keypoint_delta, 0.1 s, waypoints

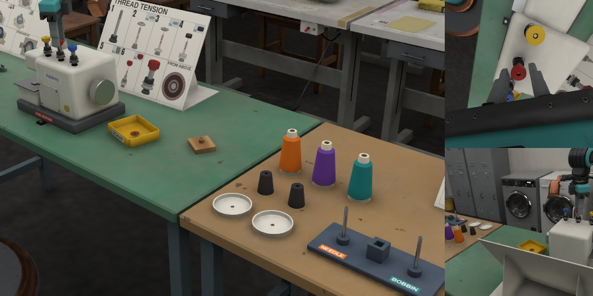R -462 568 1698, 0 100 -1, 9 1 100, 33. Camera 819, 0 47 88, 100 0 0

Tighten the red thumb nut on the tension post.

R500499498538501514462501491
